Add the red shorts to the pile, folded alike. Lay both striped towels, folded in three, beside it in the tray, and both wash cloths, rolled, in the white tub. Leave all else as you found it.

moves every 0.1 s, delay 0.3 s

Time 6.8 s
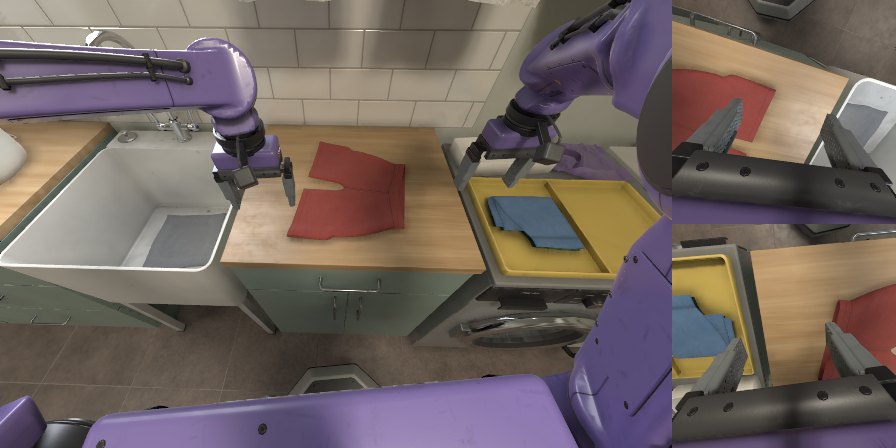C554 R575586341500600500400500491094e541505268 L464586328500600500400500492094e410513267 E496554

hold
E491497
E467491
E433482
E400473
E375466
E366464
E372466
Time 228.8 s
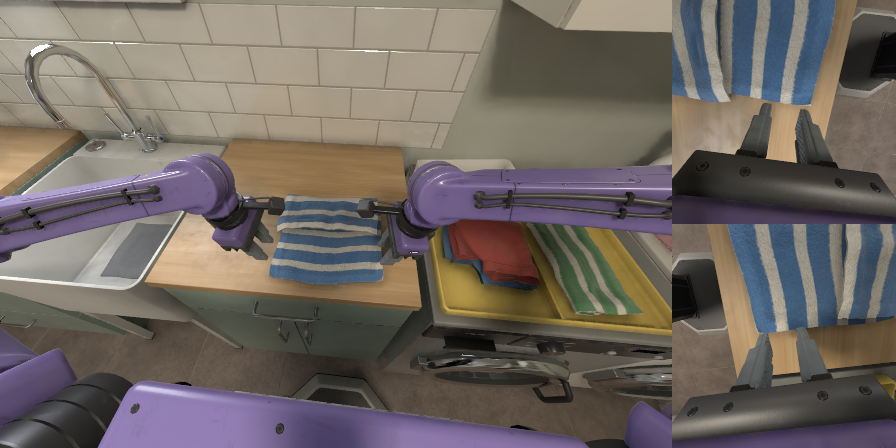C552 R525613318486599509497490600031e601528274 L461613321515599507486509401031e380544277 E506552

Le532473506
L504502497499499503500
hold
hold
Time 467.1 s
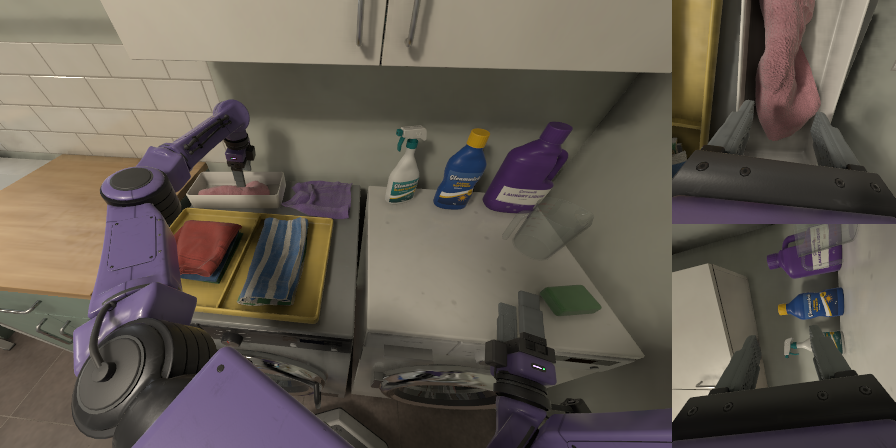C546 R583602303535483592506599516059e603538243 L423620421486598511501489599069e418566332 E532546

L506521501498500499500
L504519501
L502517500499500499500
L501515500
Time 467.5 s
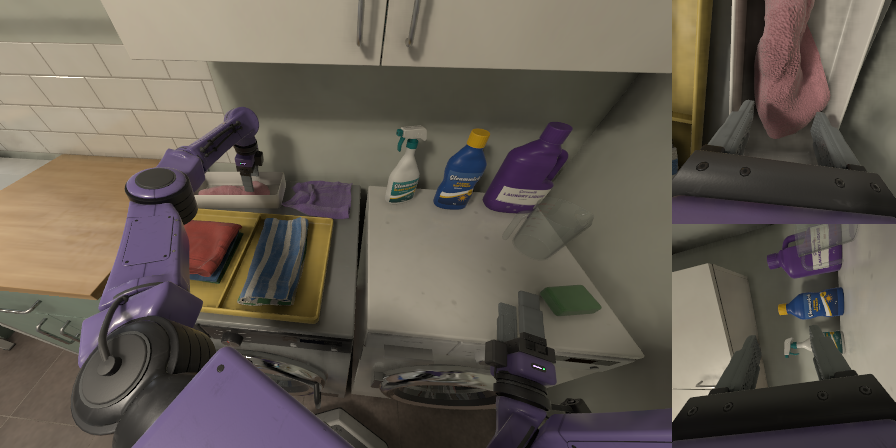C546 R583602303535483592506599516059e603538243 L426626422487599508501492600069e423569334 E532546

L500514500500500499500
L500513500
L500512500500500499500
L500511500
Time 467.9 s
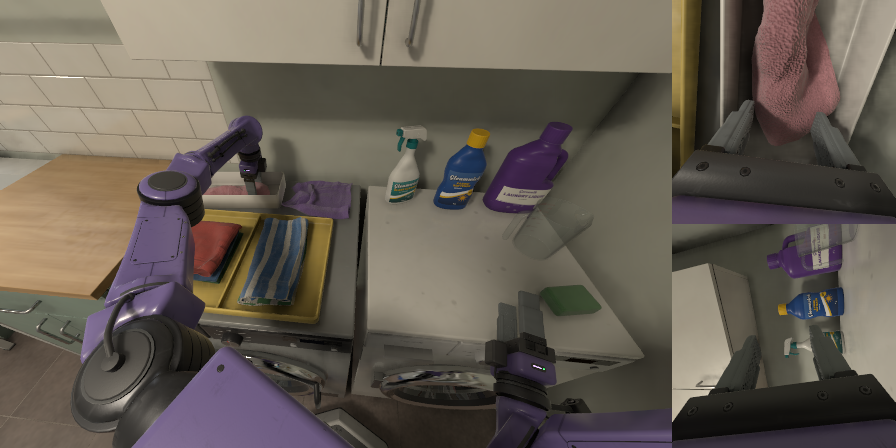C546 R583602303535483592506599516059e603538243 L427632422488599507501493600069e424571335 E532546

L500509500500500499497
L500507500
L500505500
hold
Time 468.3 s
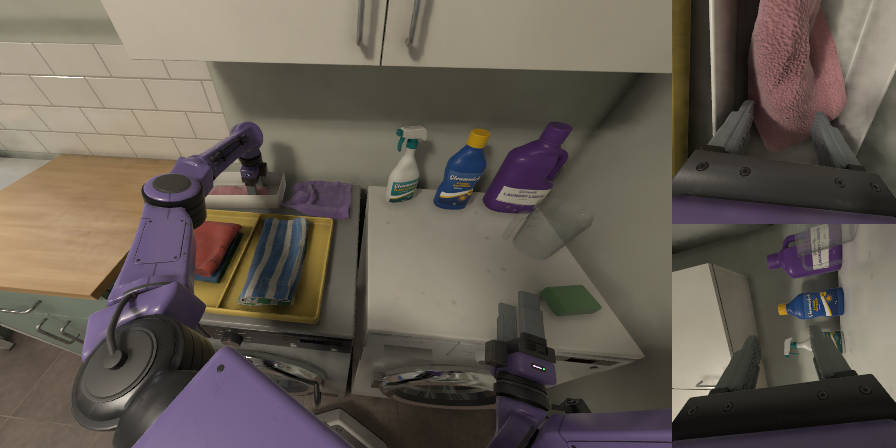C546 R583602303535483592506599516059e603538243 L427636422489599507501493600066e425572335 E532546

hold
hold
L500501500500500500503
hold
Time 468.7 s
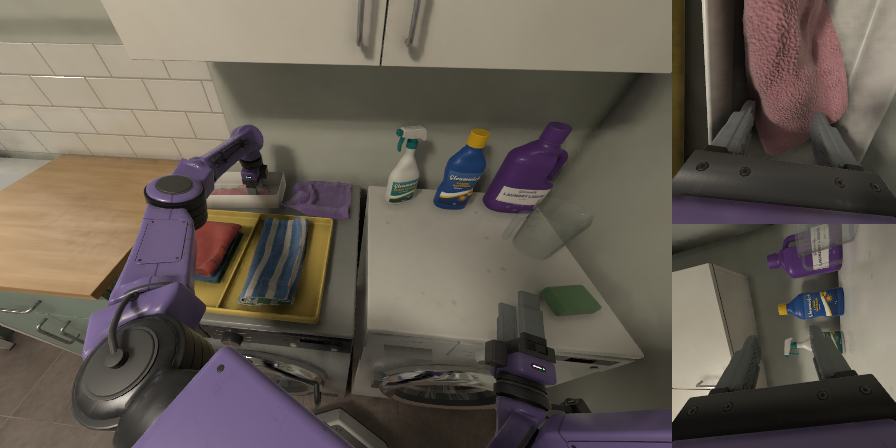C546 R583602303535483592506599516059e603538243 L427637422489599507501493600066e425572335 E532546

hold
L499501500500500500497
hold
hold
L500501499499500500497
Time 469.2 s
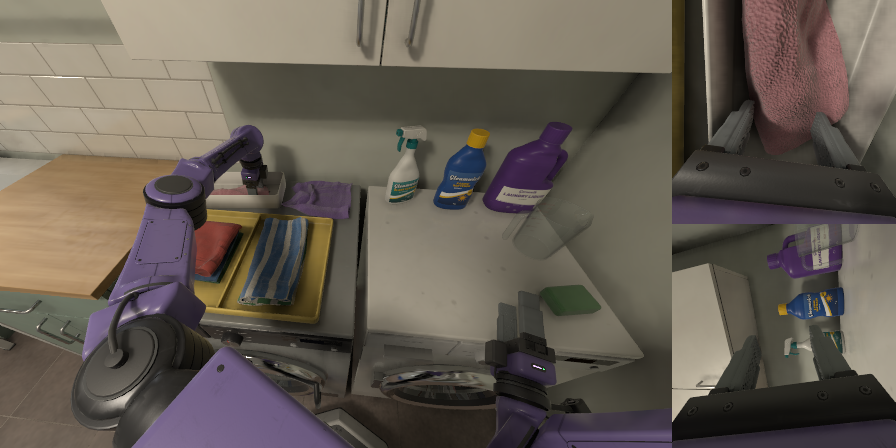C546 R583602303535483592506599516059e603538243 L427637422489599507501493600066e424572335 E532546

L499500498
L499500498499500500497
L499499497
L499500497500500500497
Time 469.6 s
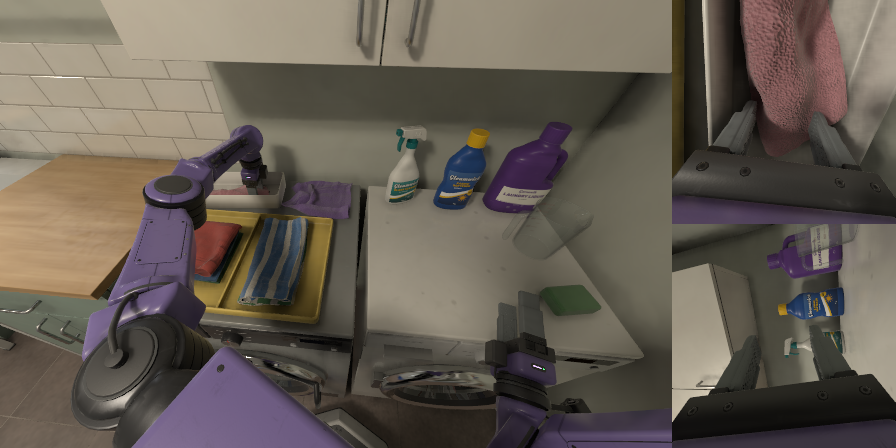C546 R583602303535483592506599516059e603538243 L427637422489599507501493600063e424572335 E532546

L499500496
L498500496500500500497
L498500496
L498500496499500500497
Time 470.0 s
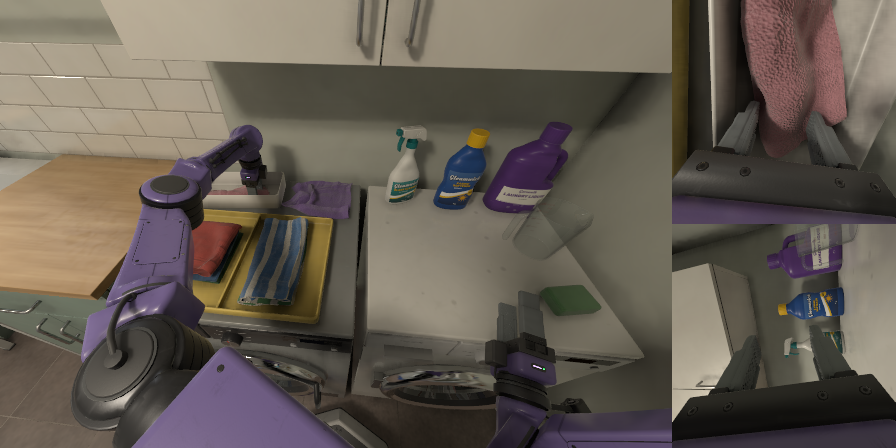C546 R583602303535483592506599516059e603538243 L426637421489599507501493600057e423572334 E532546

L499501496
L499501496498500500497
L499501496
L499501496499500500497
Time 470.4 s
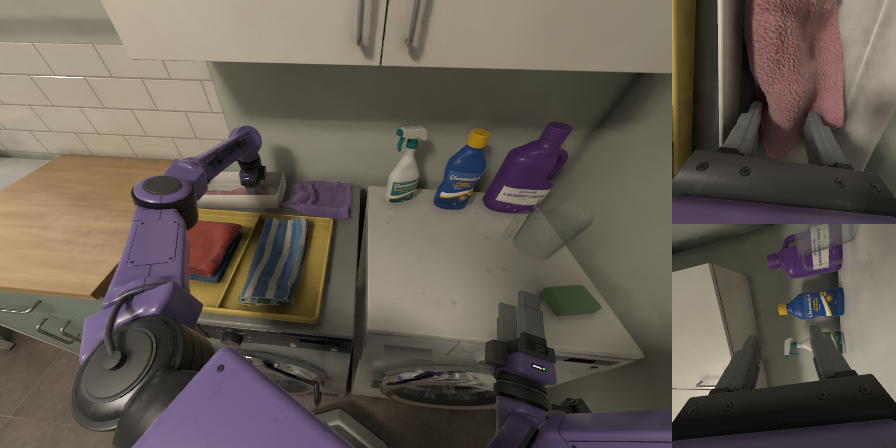C546 R583602303535483592506599516059e603538243 L426637419489599506501494600049e421572333 E532546

L499501496
L499501497500500500497
L499501498
L499501499499500500497
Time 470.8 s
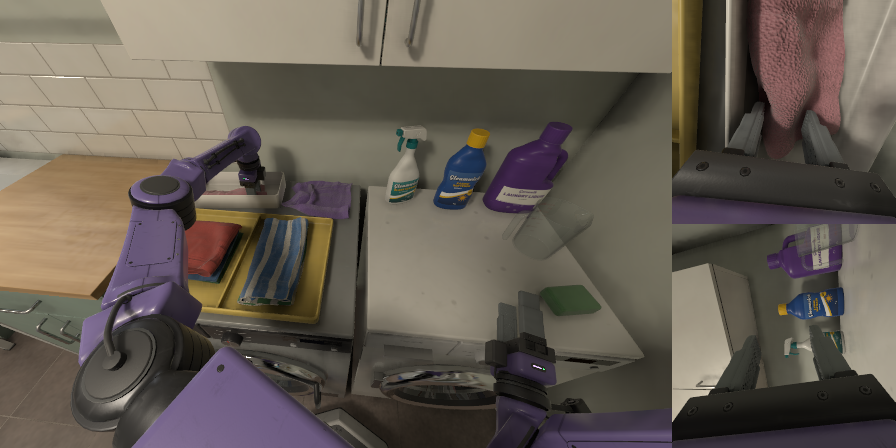C546 R583602303535483592506599516059e603538243 L425637418489599506501494600043e419571333 E532546

hold
L500501500500500500497
L500501500500500500500
L500501500500500500497
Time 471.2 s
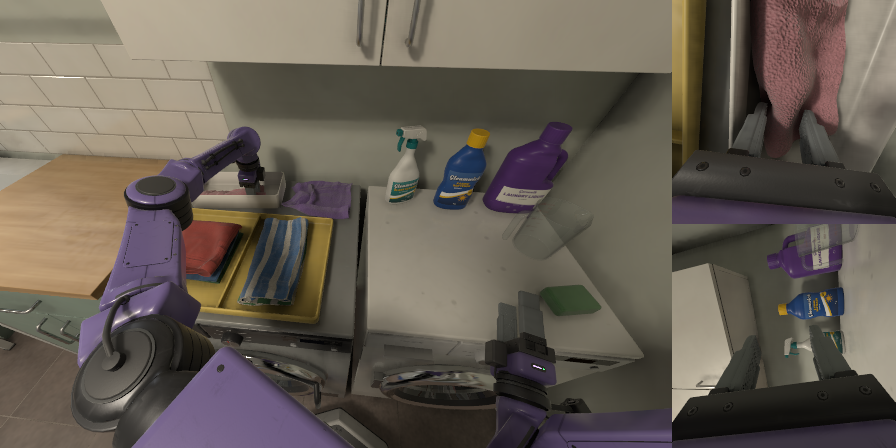C546 R583602303535483592506599516059e603538243 L425637418489599505501495600041e419571333 E532546

hold
L500501500500500500497
hold
L500501500500500500497
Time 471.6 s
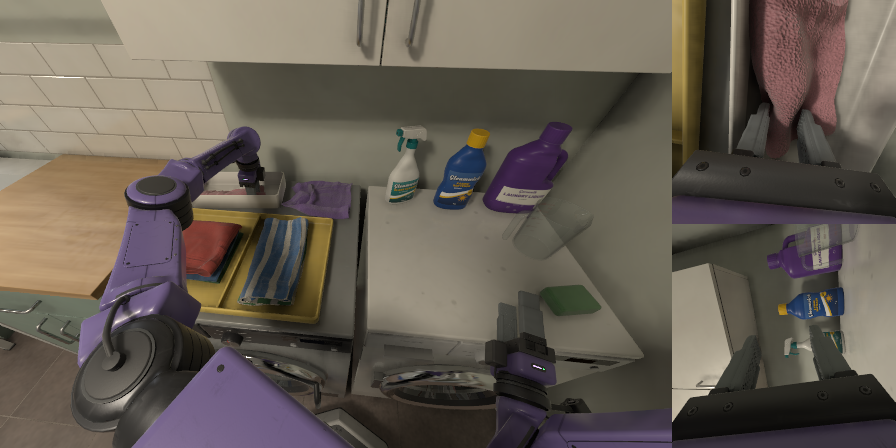C546 R583602303535483592506599516059e603538243 L425637418489599506501495600033e419571333 E532546

hold
L500501500499500500497
hold
L500501499500500500497
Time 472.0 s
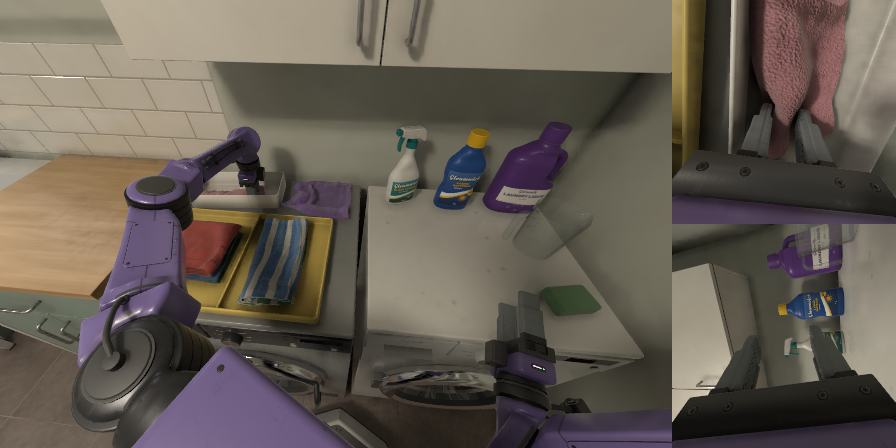C546 R583602303535483592506599516059e603538243 L425637418489599506501494600030e419571333 E532546

hold
L500501500500500500497
L500501500
L500502500499500499497
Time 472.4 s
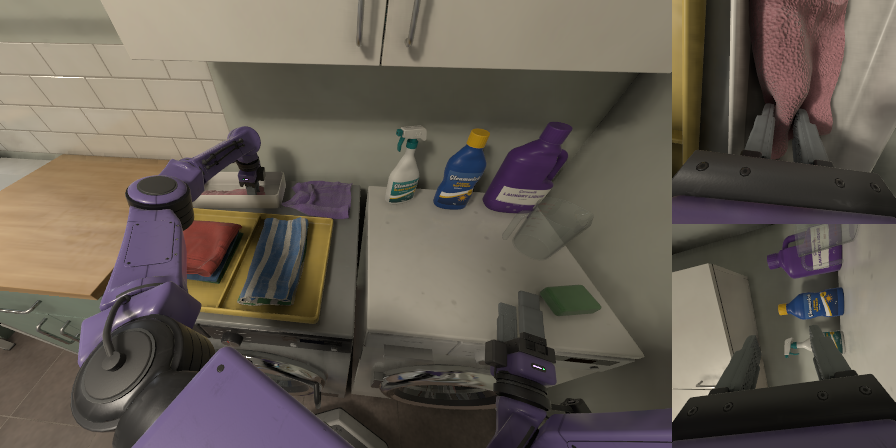C546 R583602303535483592506599516059e603538243 L425637418489599506501494600023e419571333 E532546

hold
L500501500500500500497
hold
L499501500500500500497
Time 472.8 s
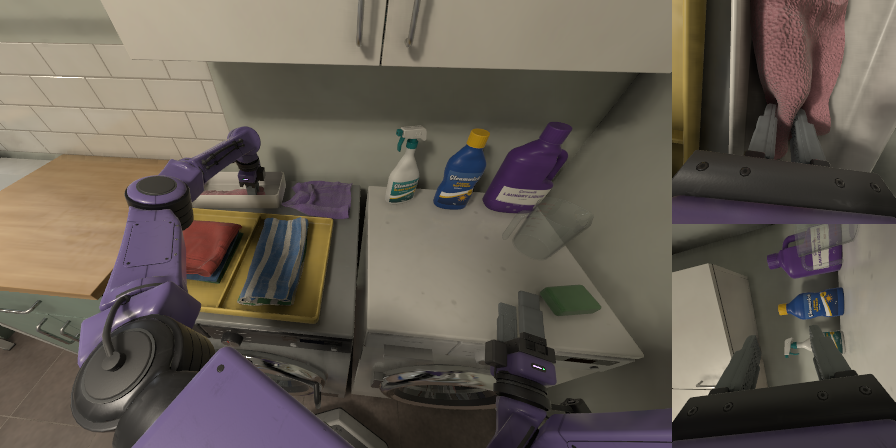C546 R583602303535483592506599516059e603538243 L425637418490599505501495600021e419571333 E532546

hold
L499502500500500500497
hold
hold
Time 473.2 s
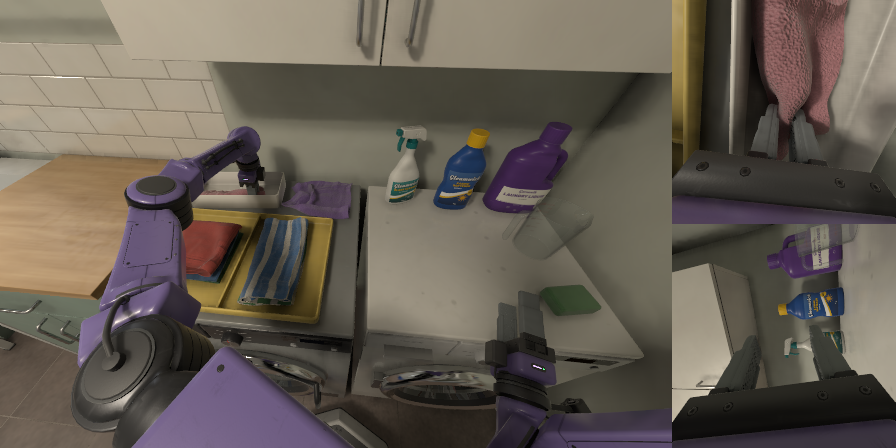C546 R583602303535483592506599516059e603538243 L425637418490599505501495600018e419571333 E532546

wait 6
L500498499499500499500
L500495498498500499500
L499490498497500498500
L499486497497500498497
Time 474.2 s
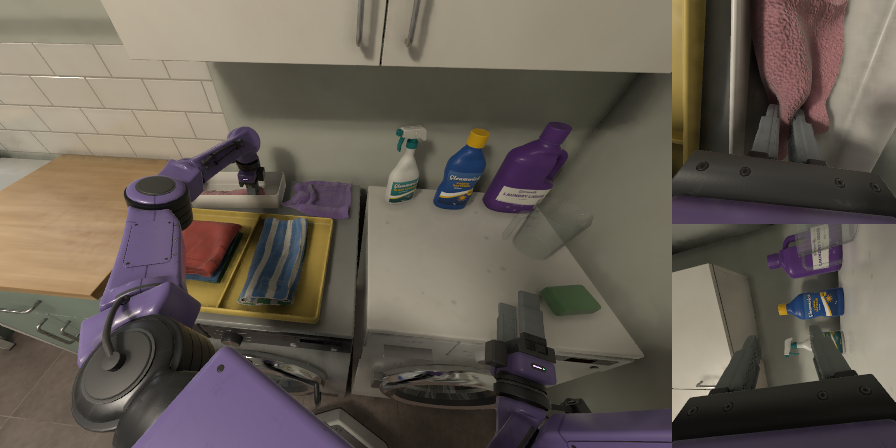C546 R583602303535483592506599516059e603538243 L425637418489599506501494600017e419571333 E532546

L499483497497500498500
L499482496496500498497
L498483496496500497500
L498483497497500496500
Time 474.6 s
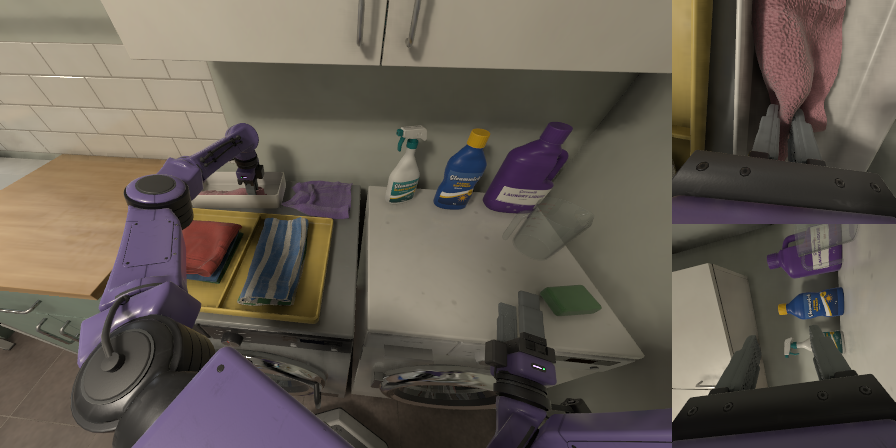C546 R583602303535483592506599516059e603538243 L425633417492600502501498600015e419570333 E532546

L498483498498500495500
L497483498498500495500
L497485498498500496500
L498488498498500497500
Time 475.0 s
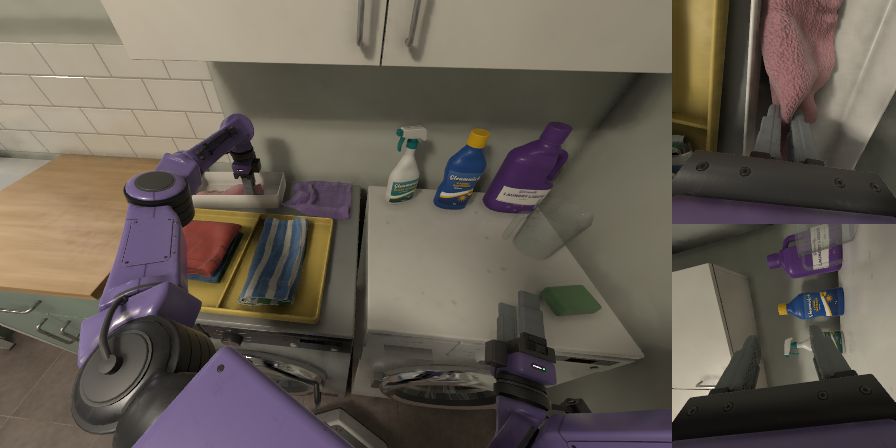C546 R583602303535483592506599516059e603538243 L424627416496600499501501600014e420568333 E532546

L499492499
hold
hold
hold
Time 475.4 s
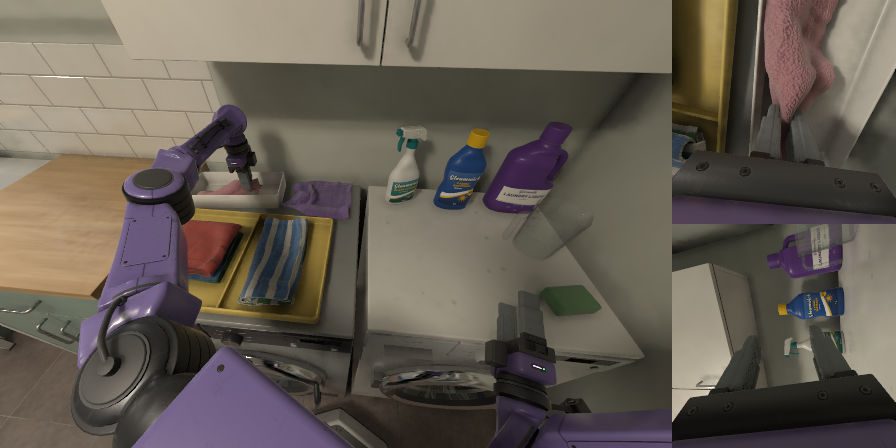C546 R583602303535483592506599516059e603538243 L424623415500600497501503600014e421567333 E532546

hold
L501502499
L503504497500500501500
L504507496500500502500
L505508495500500502500
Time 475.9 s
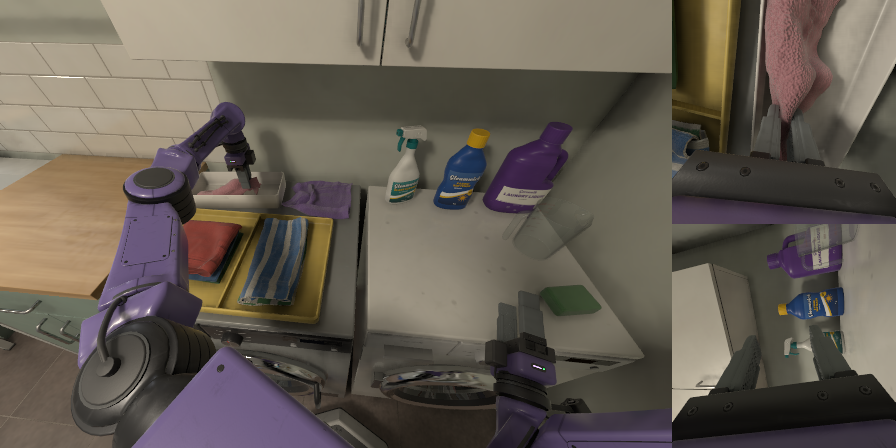C546 R583602303535483592506599516059e603538243 L424623415500600497501503600014e421567333 E532546

L506509496500500502500e494506498
L506510497500500502500
L505510498500500503500
L505510499
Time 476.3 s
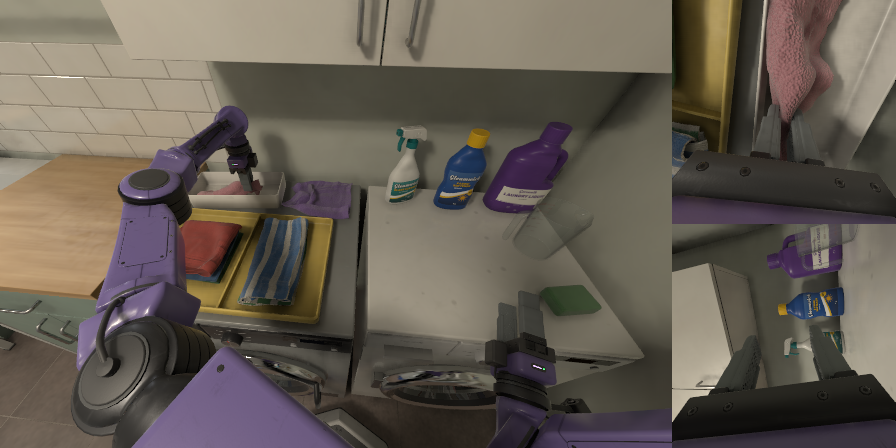C546 R583602303535483592506599516059e603538243 L425625414498600497501503600014e419568332 E532546

L506510500500500502500
L506510501501500501500
L505511503501500501500
L504510505502500501500
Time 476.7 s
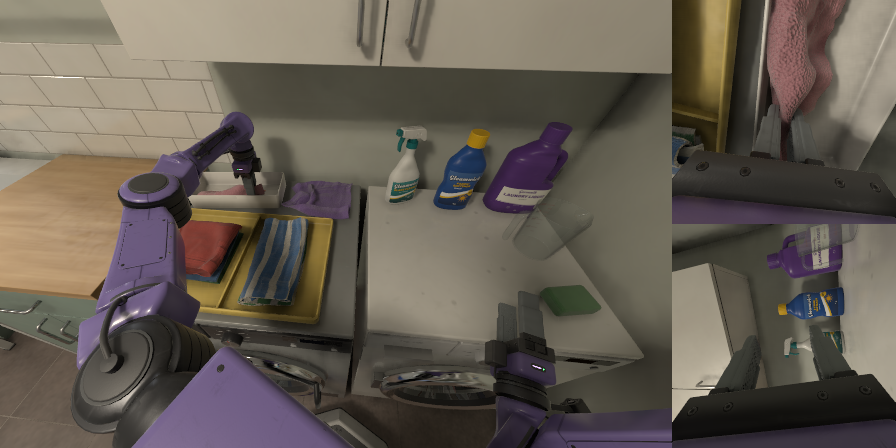C546 R583602303535483592506599516059e603538243 L427629414495600497501503600014e419570332 E532546

L504510506502500501500
L505509507502500501500
L506509508503500501500
L505507510503500501500
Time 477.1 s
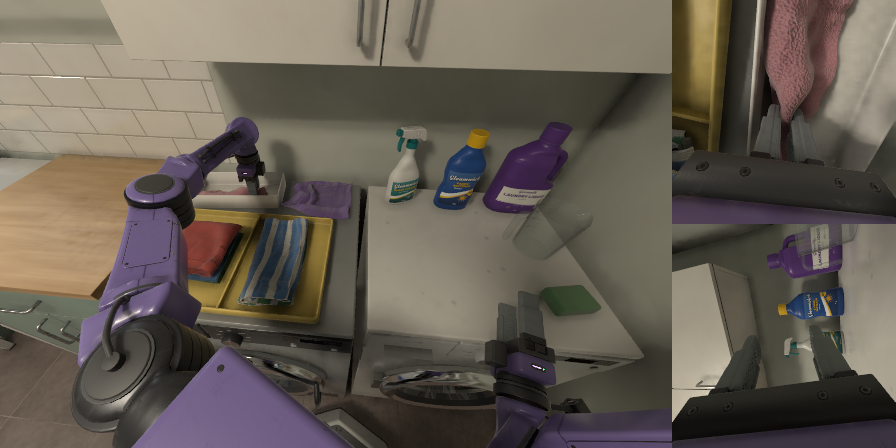C546 R583602303535483592506599516059e603538243 L429633415494600499501501600014e420571333 E532546

L505506512504500501500
L505505513505500501500
L505505512505500501500
L505504509506500501500
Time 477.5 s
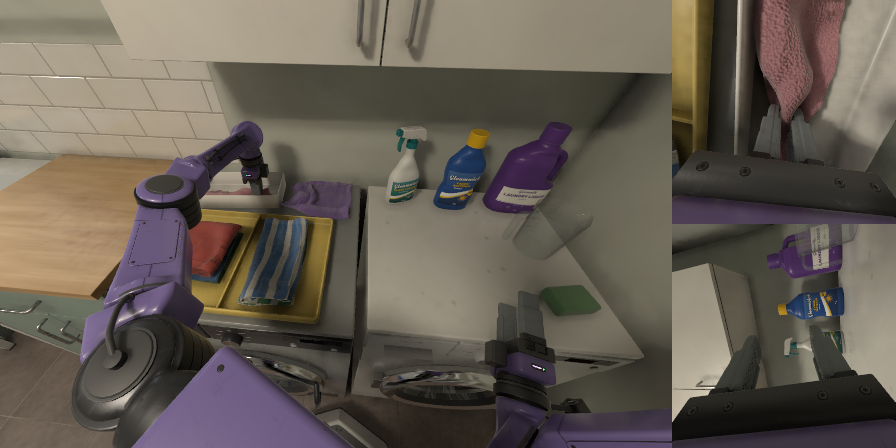C546 R583602303535483592506599516059e603538243 L430635418493600502501499600014e423572335 E532546

L503503504507500501500
L502502499509500501500
L501502495509500500500
L501502493508500500500
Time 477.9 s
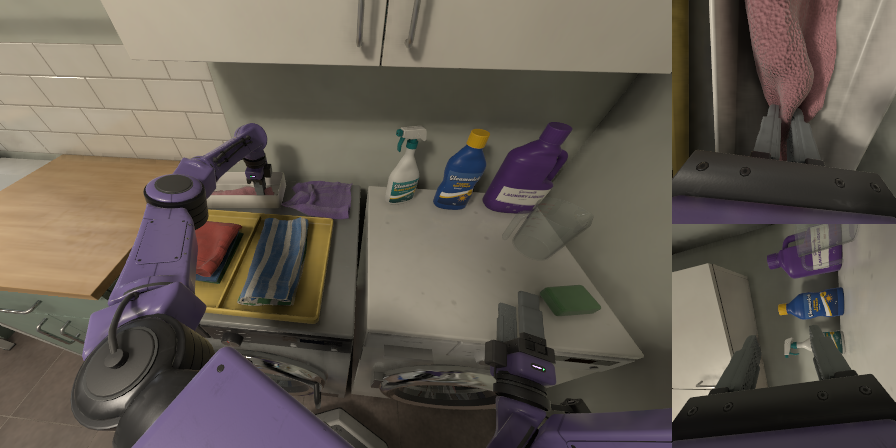C546 R583603303535483592506599516059e603538243 L431636421491599508501492600014e423572335 E532546

L501501494
L501501496
hold
hold
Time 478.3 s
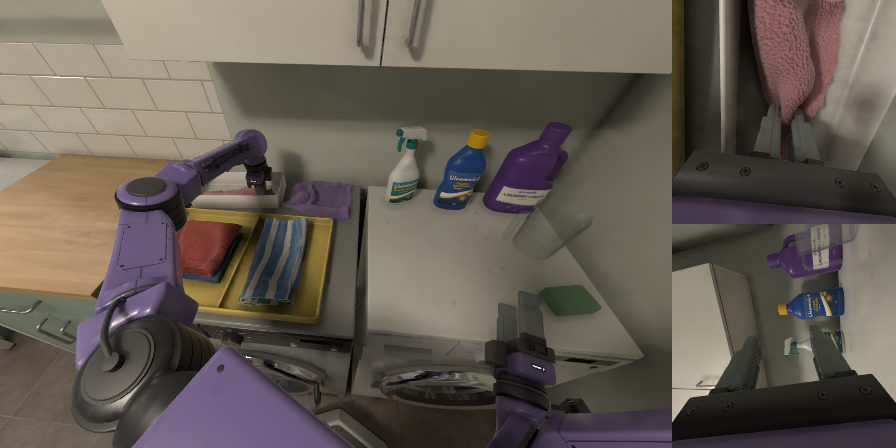C546 R583602303535483592506599516059e604538243 L432636420491598517501483598014e415571331 E532546

hold
L500500500
L500500501499500500508
L500500502498500500500
L500500503498500500508
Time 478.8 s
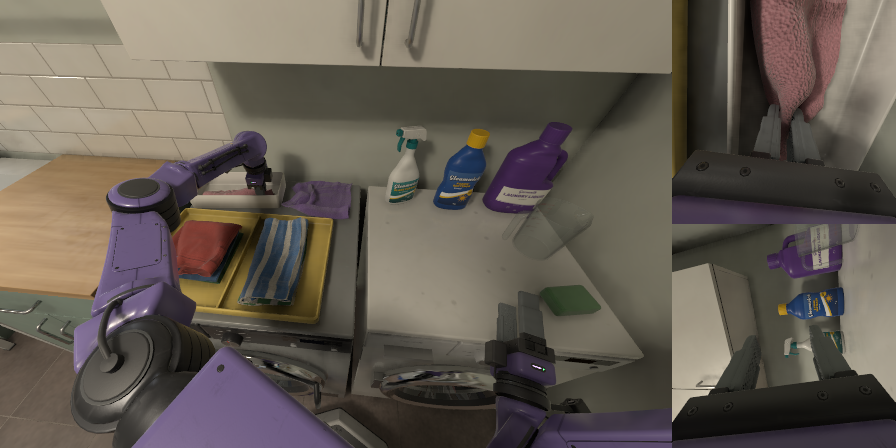C546 R583602303535483592506599516059e603538243 L432636419491598517501483598015e414571330 E532546

L500499504498500499500
L500498504498500500513
L500498505498500500500
L501498505498500500512
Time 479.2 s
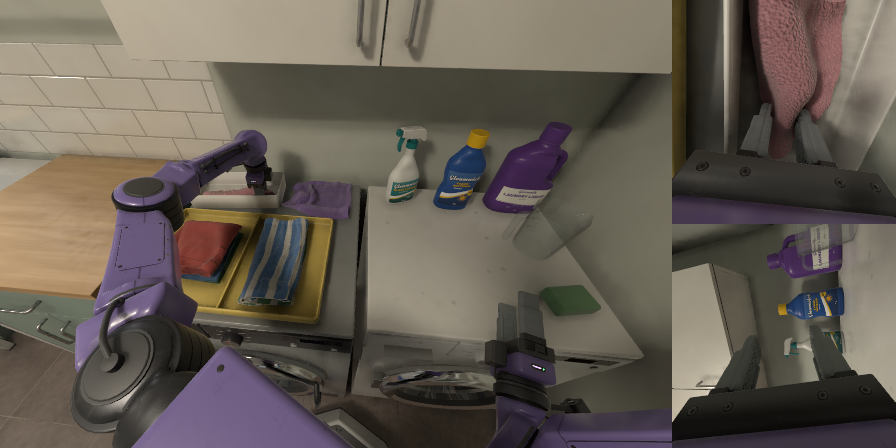C546 R583603303535483592506599516059e603538243 L432636420491598515501485599042e416571331 E532546

L501499506
L501499506499500500509
L500498505
L499496503
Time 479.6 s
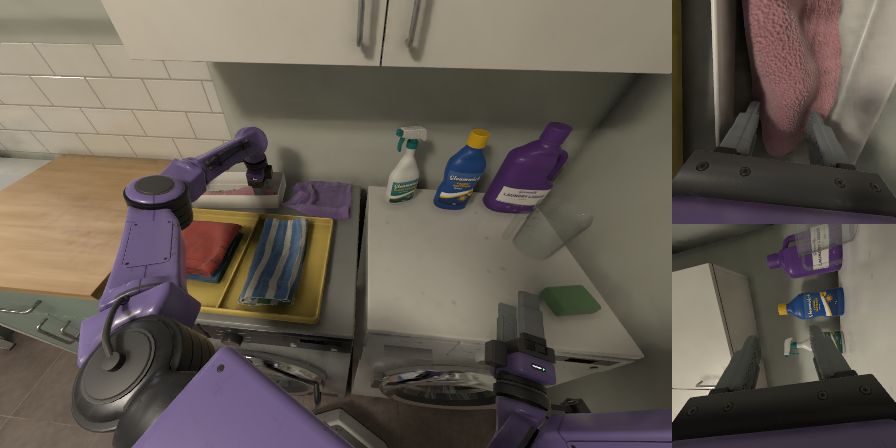C546 R583602303535483592506599516059e603538243 L432636422491599513501487599055e420571333 E532546

L498489501501500501500
L498481499502500502500
L496473497502500502500
L495469496502500503503
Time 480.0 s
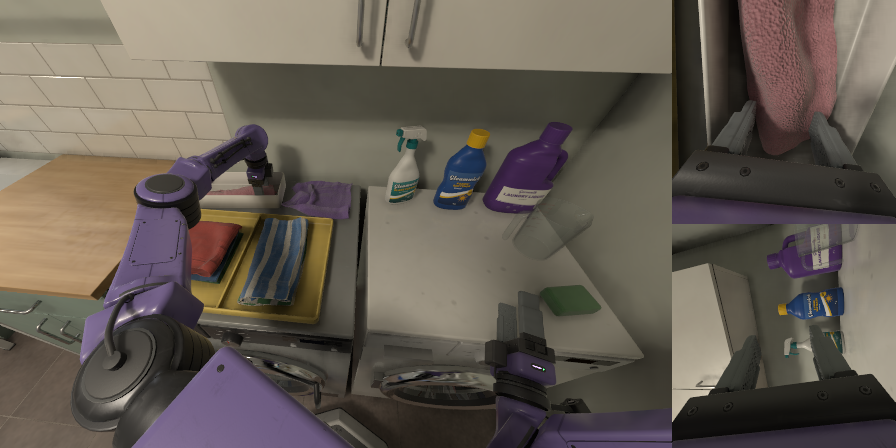C546 R583603303535483592506599516059e603538243 L432635423491599513501487599064e422571334 E532546

L492471496503500503500
L489474497503499503507
L481478497503499503500
L473479498503499503505
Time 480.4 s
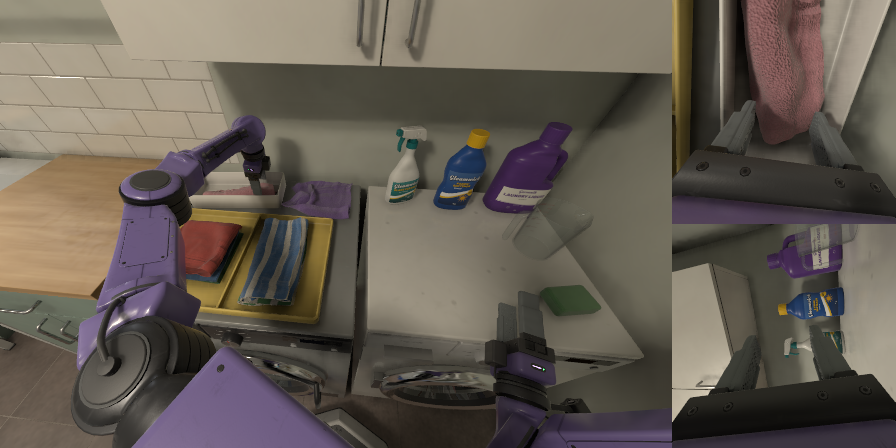C546 R583602303535483592506599516059e603538243 L431625422488598515502485599067e418567332 E532546

L463481498503499503500
L455481499504499503505e481502490
L447483498504499504500
L443484499504499504500
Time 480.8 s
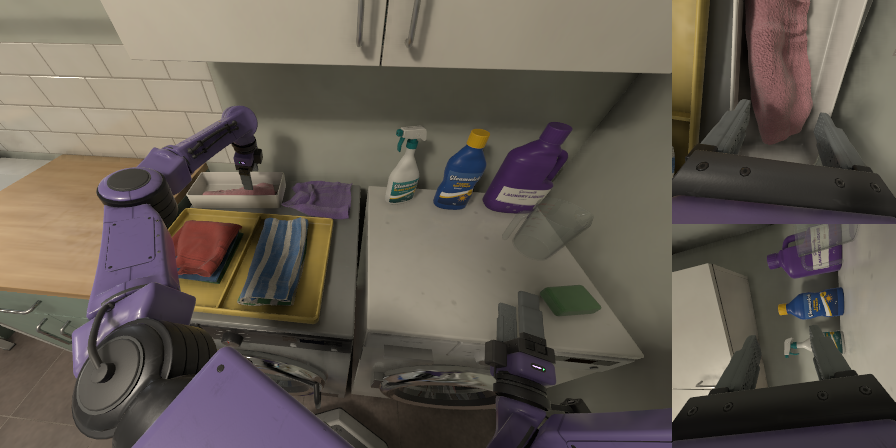C546 R583603303535483592506599516059e603538243 L423618421485597519501481598077e413565329 E532546

L447487499
L456490500502500503500
L472495500
L486497500501500501503
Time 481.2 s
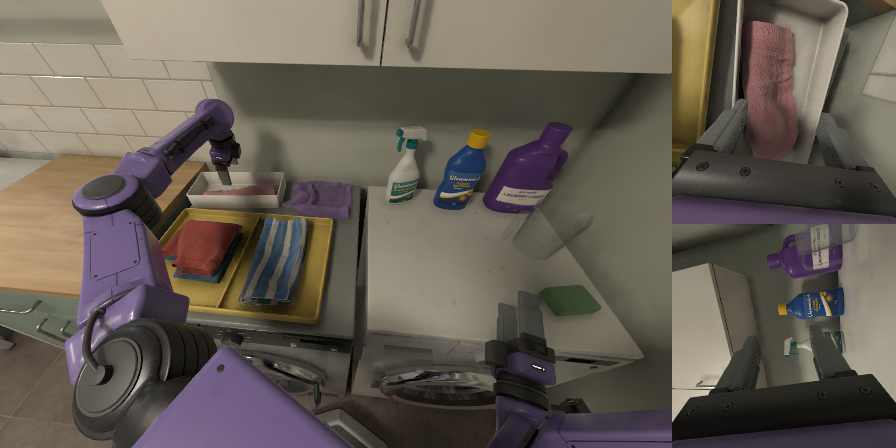C546 R583602303535483592506599516059e604538243 L405613421481595523501477597082e407566325 E532546

hold
hold
L500500500
hold
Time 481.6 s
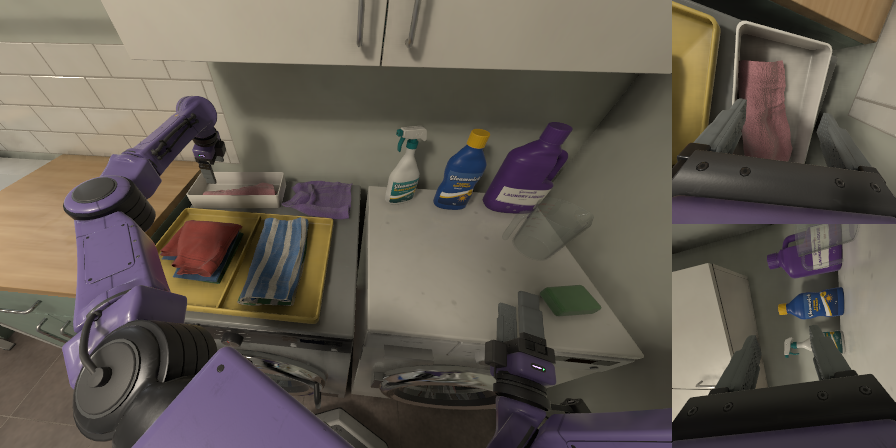C546 R583602303535483592506599516059e603538243 L398611421480595524501476597085e405566324 E532546

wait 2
L505505502500500500497
L511511504
L517518506501500499497
L521523508501500498500
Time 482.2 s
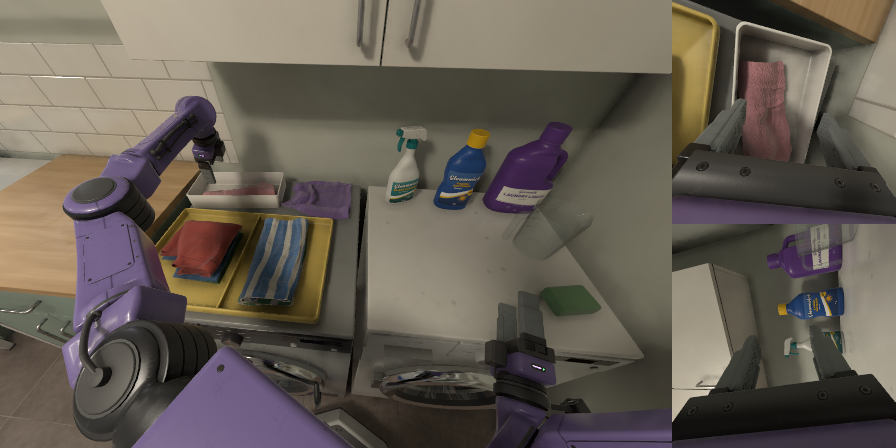C546 R583602303535483592506599516059e603538243 L398612421480595524501476597082e406566324 E532546

L520526507501501497497
L517526505501501497500
L512526502501501497497
L508526500
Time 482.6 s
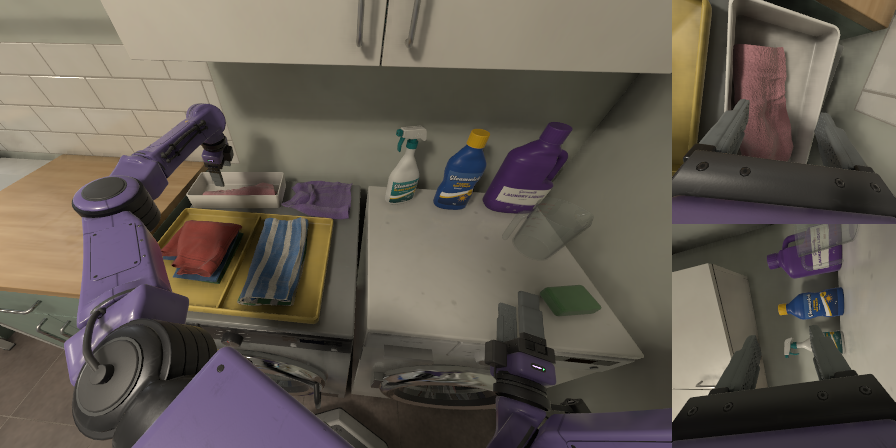C546 R583603303535483592506599516059e603538243 L404619424481595525501475597076e408567326 E532546

L506525500500501498497
L505523500500501498500
L504518500
L503512500501500498500
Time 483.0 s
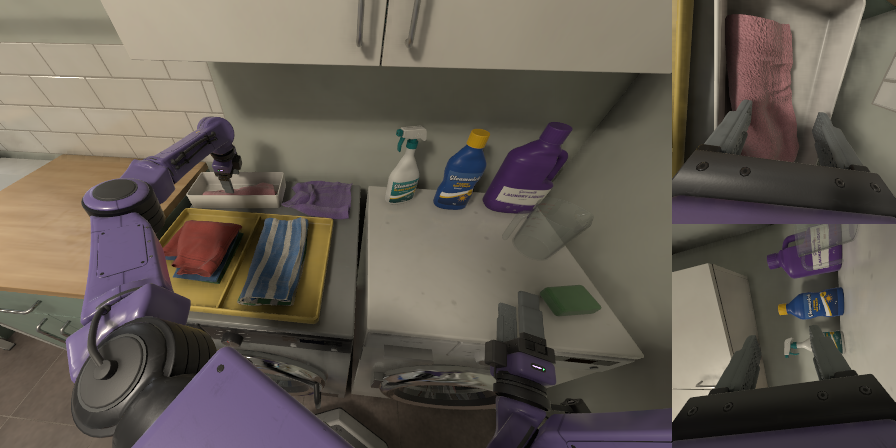C546 R583602303535483592506599516059e603538243 L407627424484595526501474597070e408569327 E532546

L502506502
L500503505
L500501509502500500500
L500500512
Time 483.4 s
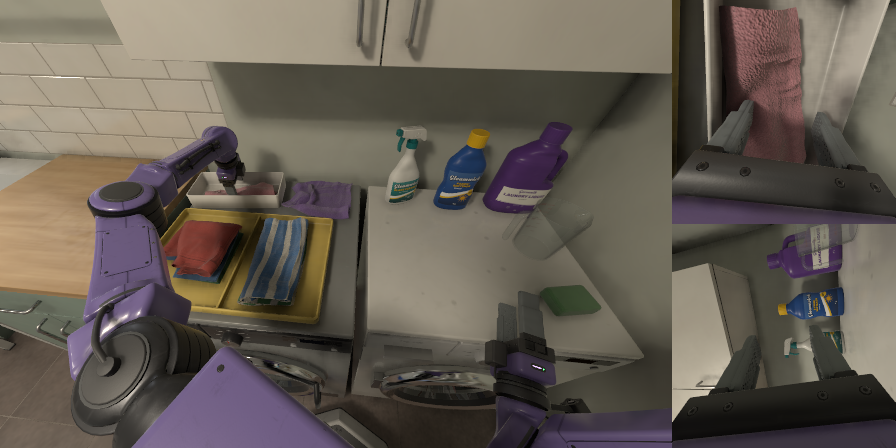C546 R583603303535483592506599516059e603538243 L409632424486596526501474597070e409570327 E532546

L501500513502500500500
L500499511
L500497507500500501500
L500495502499500502503
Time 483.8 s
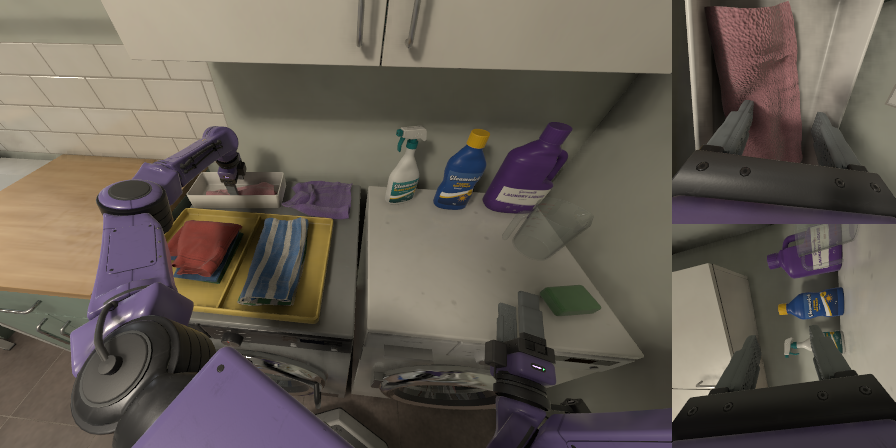C546 R583602303535483592506599516059e603538243 L409632428486595528501472596070e412570329 E532546

L500492497496499504500
L500490492494499505500
L500493488492499506500
L500498484491499505503
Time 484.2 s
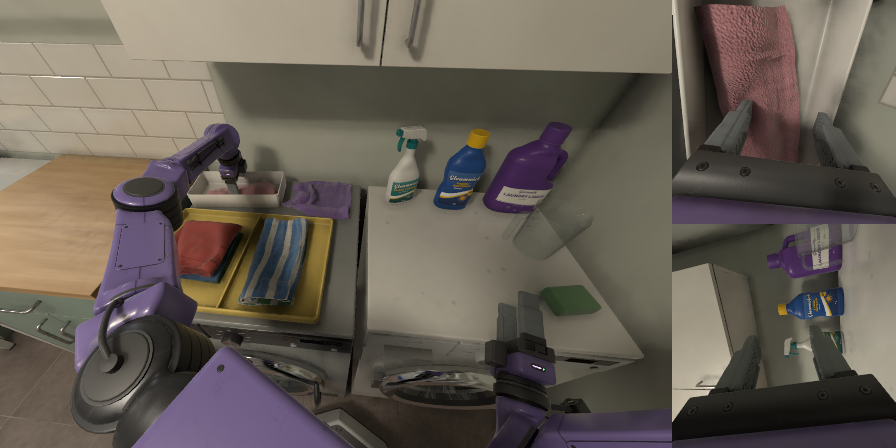C546 R583602303535483592506599516059e603538243 L409631429484595526501474596073e415570331 E532546

L500503485491499505500
L499506487492499504500
L500508492494499503500
L500509496
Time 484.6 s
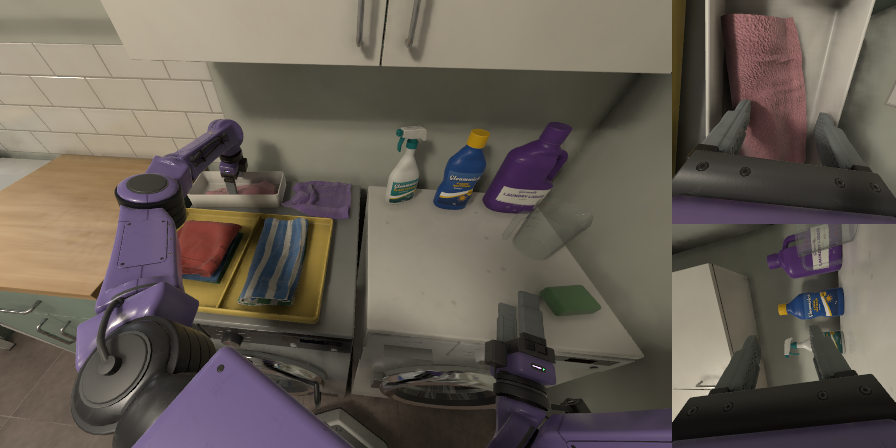C546 R583602303535483592506599516059e603538243 L409630424478596516501484599076e417569332 E532546

L500511498498500501500
L500511499
L500511500499500500500
L500510500
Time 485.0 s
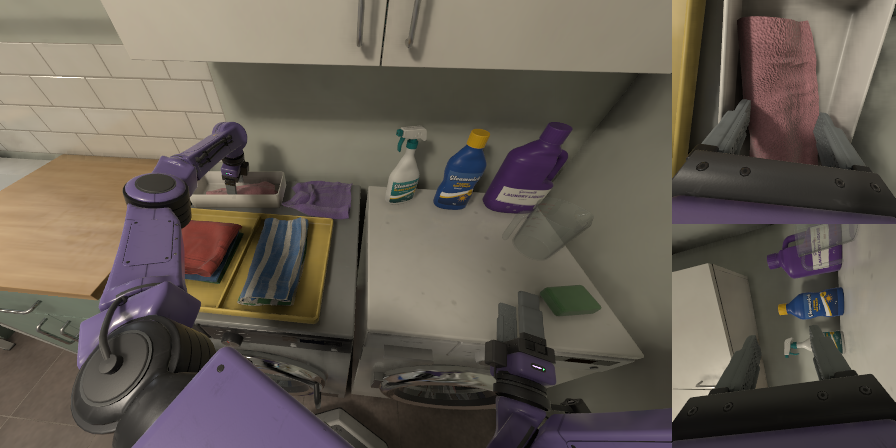C546 R583603303535483592506599516059e603538243 L408633422476596511501488599076e419570333 E532546

hold
L500503500
hold
hold
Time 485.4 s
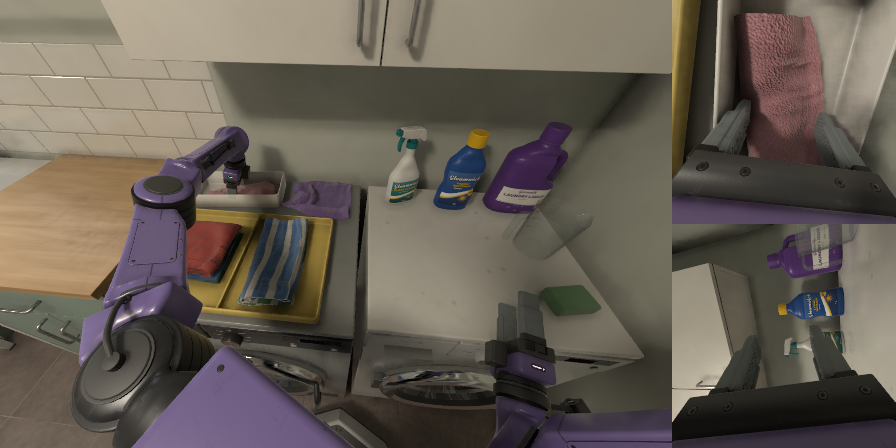C546 R583603303535483592506599516059e603538243 L408636423476596511501489599076e420572333 E532546

L500501502500500500497
L500501504501500500500
L500501506502500500497
L500500507
L500499506502500500497
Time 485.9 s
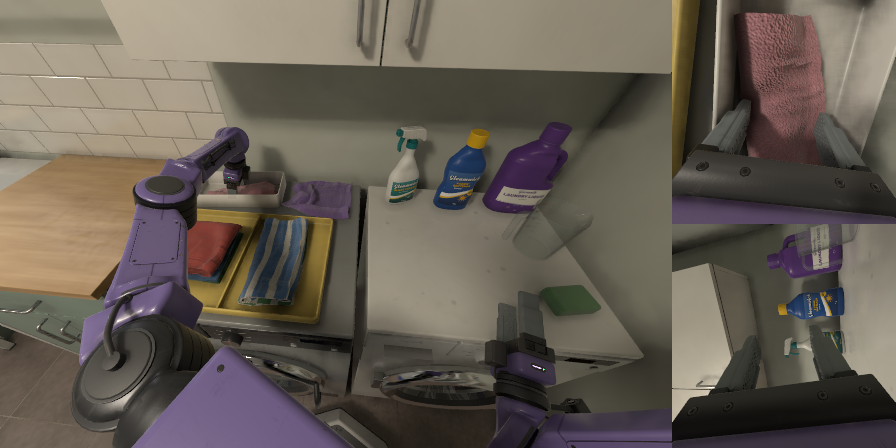C546 R583602303535483592506599516059e603538243 L408636423476596511501489599073e422572334 E532546

L500498505502500500500
L500494503502500500500
L500489501e493498498
L500488498500500501500
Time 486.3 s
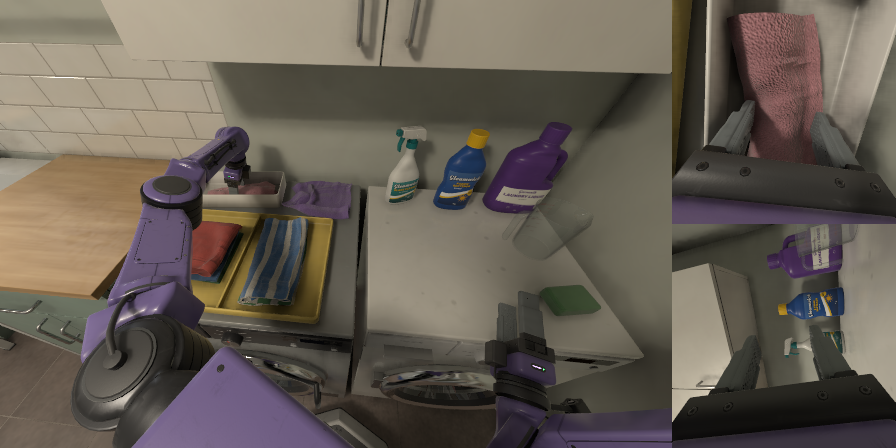C546 R583603303535483592506599516059e603538243 L409636425476596512501487599068e423572335 E532546

L499491496499500502506
L500496492497500504500
L500500490495499505500
L500503491495499505500
